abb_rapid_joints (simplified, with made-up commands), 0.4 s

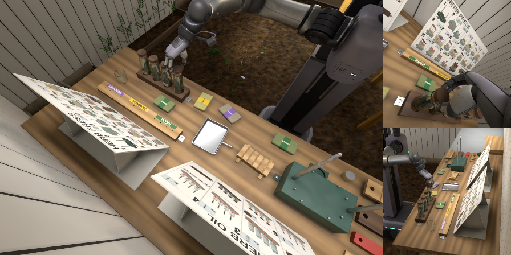R joints 143 82 48 77 82 67 -161, 493 -530 154, 0 0 -100, 91 -42 0, 28, tips 12 18 104, 20 58 105, 5 59 105, -9 36 47. Torso joints 660. Base. Camera 897 -183 652, -40 -28 -87, -57 82 0
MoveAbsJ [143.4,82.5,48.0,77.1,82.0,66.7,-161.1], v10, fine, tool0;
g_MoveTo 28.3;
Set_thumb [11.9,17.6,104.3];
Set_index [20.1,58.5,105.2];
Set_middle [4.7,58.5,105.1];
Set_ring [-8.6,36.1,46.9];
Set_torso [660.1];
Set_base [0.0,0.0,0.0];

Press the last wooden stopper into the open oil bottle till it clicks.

MoveAbsJ [142.8,82.9,47.6,77.5,81.7,65.7,-160.8], v20, fine, tool0;
g_MoveTo 13.3;
Set_thumb [13.9,41.7,97.3];
Set_index [18.6,45.9,101.6];
Set_middle [4.6,47.0,101.0];
Set_ring [-8.6,36.1,46.8];
